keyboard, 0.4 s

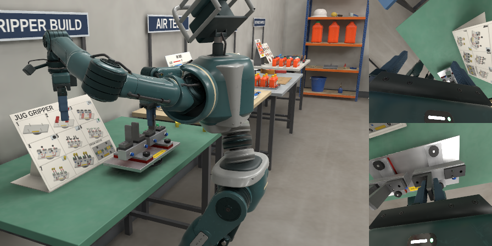R -143 423 1519, 1 100 -1, 42 0 91, 17. L -364 263 1063, 0 100 0, -36 0 93, 110. Base. Camera 578, 0 27 96, 100 0 0

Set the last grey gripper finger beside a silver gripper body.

R> r8 z5
